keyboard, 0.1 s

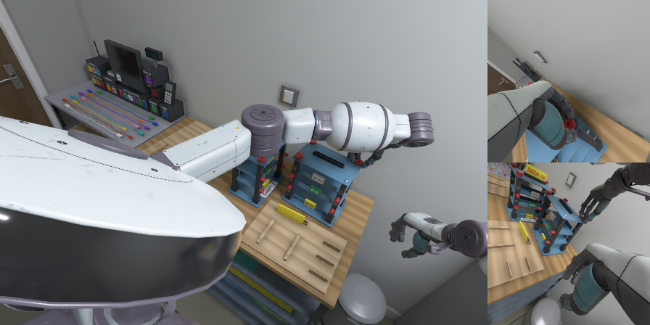R 523 694 415, 0 100 1, -3 -1 100, 31, tips 22 32 153, 33 84 154, 9 83 154. L 469 623 719, 0 100 1, 52 1 -85, 19, tips 22 -38 153, 33 -77 154, 9 -78 155. Base. Camera 890, 3 67 74, 100 -5 0

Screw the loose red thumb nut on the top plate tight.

R> x1 L> w1 e10 x15 thumb 1 -1 -1 index 0 1 -1 middle 0 1 -1
